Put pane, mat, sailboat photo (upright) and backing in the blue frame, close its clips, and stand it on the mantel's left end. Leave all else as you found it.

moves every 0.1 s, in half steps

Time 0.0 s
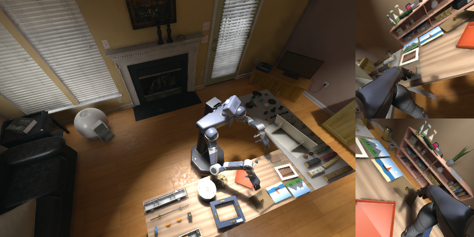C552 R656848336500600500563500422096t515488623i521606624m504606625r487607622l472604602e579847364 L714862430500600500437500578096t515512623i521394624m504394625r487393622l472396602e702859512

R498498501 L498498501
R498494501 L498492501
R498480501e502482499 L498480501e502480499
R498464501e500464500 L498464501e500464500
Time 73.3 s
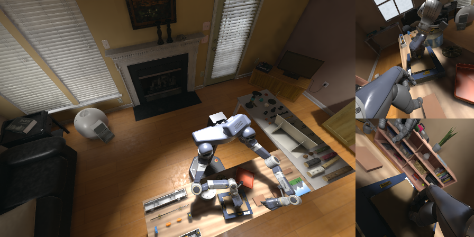C552 R619877298495599490549494413010t515534624i521560625m504558625r487554621l472556609e529835322 L674858299491597524593500537021t515478624i515428625m507457574r490460566l478461560e698817369

R504506509
R504502509502500499500
R502502505504500498500
R499504503505500498500
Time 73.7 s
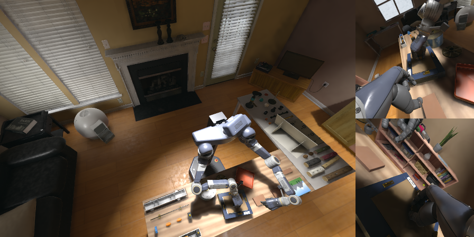C552 R620878299496600491549494413010t515534624i521560625m504558625r487554621l472556609e530836322 L674858299491597524593500537021t515478624i515428625m507457574r490460566l478461560e698817369

R498506501505502496500
R498506501505502496500
R497506499505500498500
R497504499505500498500
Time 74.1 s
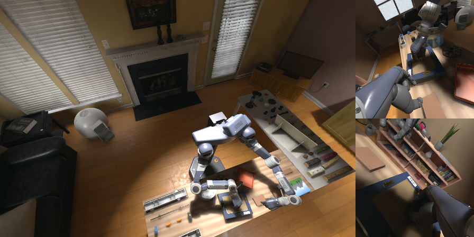C552 R619880299498600495548497413010t515534624i521560625m504558626r487554621l472556609e528837323 L674858299491597524593500537021t515478624i515428625m507457574r490460566l478461560e698817369

R497502499
hold
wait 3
R498500501
R496500502
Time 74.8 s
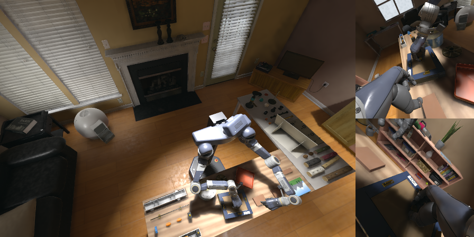C552 R619880299499600497548497412010t515534624i521560625m504558626r487554621l472556609e528837324 L674858300491597524593500537021t515478624i515428625m507457574r490460566l478461560e698817369

hold
R498500501
Rt500509498m501495498e500492496
hold
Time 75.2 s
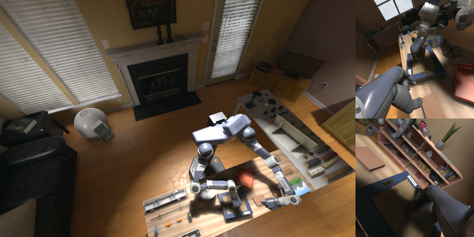C552 R619880299499600497548497412010t516534624i521560625m504558626r487554621l472556609e527836324 L674858300491597524593500537021t515478624i515428625m507457574r490460566l478461560e698817369

Rt500505499i500497499m500498499
Rt500500499i500501500m499500500
Rt500498500i500502500m500502500r500502500l500502500
Rt500497500i500502500m500503500r500503500l500503500
Rt500496500i500503500m500504500r500505500l500505500
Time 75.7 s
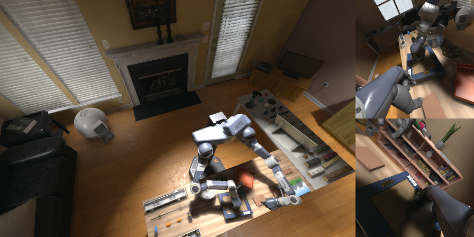C552 R619880299499600497548497412014t516533624i521562625m504560626r487556621l472558609e527836323 L674858300491597524593500537021t515478624i515428625m507457574r490460566l478461560e698817369

Rt500492500i500507500m500509500r500512500l500508500 L499498503
Rt500492500i500505500r500510500l499511500
Rt499492500m500504500r500508500l500509500
hold
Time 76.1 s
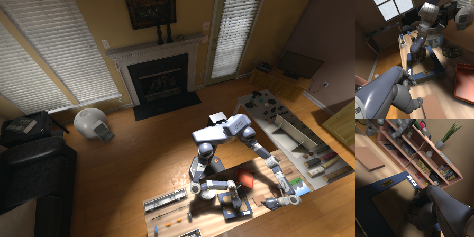C552 R619880299499600497548497412028t515525624i521568625m504568626r487567621l472569609e527836323 L674858300491597524593500537021t515478624i515428625m507457574r490460566l478461560e698817369

R499500503t499496500
R499492503t500497501 L497500503
R499478503t500498501 L492502506496502500500
R505468496502494499500t500502500 L488504508493502499500
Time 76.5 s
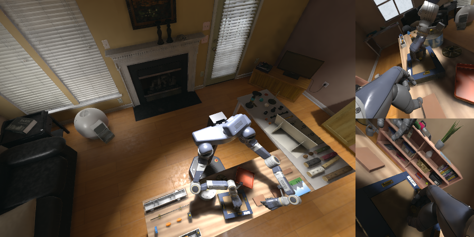C552 R619878299499600497548498412032t515521625i521568625m504568626r487569621l472571609e527835323 L673859300491597523593500536021t515478624i515428625m507457574r490460566l478461560e698818370

R514470487504484498500t500504500 L484506509492502497500
R522482477505474498500 L480510509492502497500
R528492470505468498500 L475514512489504496500
R532496468505466496500 L471516513487504495500
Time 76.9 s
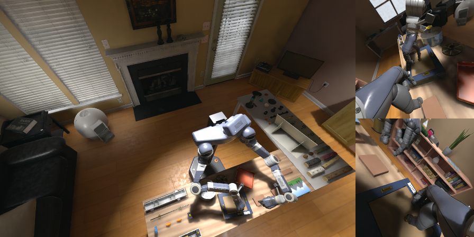C552 R624874294500600501563500422028t515525625i521568625m504568626r487569621l472571609e528831320 L669861301494598517594500534021t515478624i515428625m507457574r490460566l478461560e700822374

R532498468506466495500e510476484 L465518516487504495500
R532498468506464495500e516474482 L462518517485504496500
R531498466506464495500 L460518518485504496500
R531498466507466497500 L462520517485506496500
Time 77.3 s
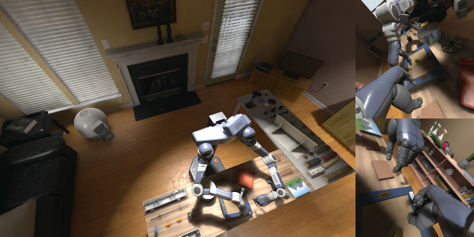C552 R631874287502600506581502442028t515525625i521568625m503568626r487569621l472571609e531826317 L662865304498600506595500531021t515478624i515428625m507457574r490460566l478461560e701829380

R532498468505466498500 L462522517485506496500
R532498468505464496500 L464520517485504496500e501522522
R532498468506464495500 L465516516485504496500
R532498468506464495500 L472512515488504497500
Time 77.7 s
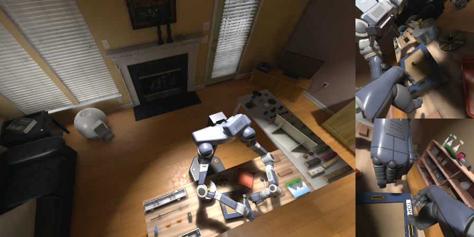C552 R638874279502599512594502465028t515525625i521568625m503568626r487569621l472571609e542824314 L654869306501600494596500528021t515478624i515428625m507457574r490460566l478461560e701835385

R532498468505464496500 L475512513490504498500
R529500472505468496500 L480510509492502497500
R521500479504476498500 L484508507492502497500
R511500491502486499500 L487504506
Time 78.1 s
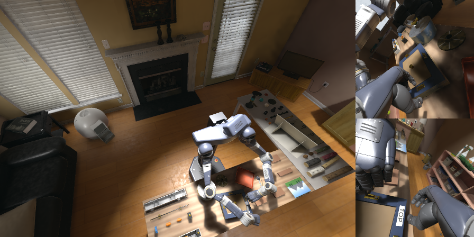C552 R645874273501598517599501488028t515525625i521568625m503568626r487569621l472571609e557822313 L650872308503599488597500526021t515478624i515428625m507457574r490460566l478461560e700838388

R503498497499494498500
R498498501
hold
L499500503498500501500
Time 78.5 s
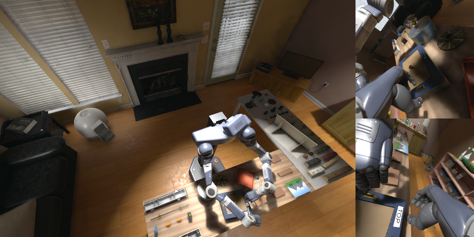C552 R645874273502598517600500491028t515525625i521568625m503568626r487569621l472571609e559822313 L649872308503599487597500525021t515478624i515428625m507457574r490460566l478461560e700838388

hold
hold
Lt504498501i500497500m499500502
Lt528486499i500479499m499500514r500501505l500500501
